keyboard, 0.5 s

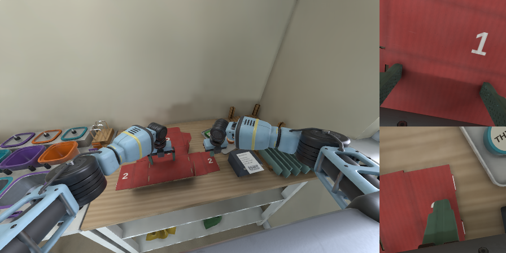R 123 547 464, -4 98 18, 98 0 21, 0. L -149 575 444, 0 100 0, 98 0 21, 109. Base. Camera 1450, 0 61 79, 100 0 0

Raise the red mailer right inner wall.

R> d35 f30 w1
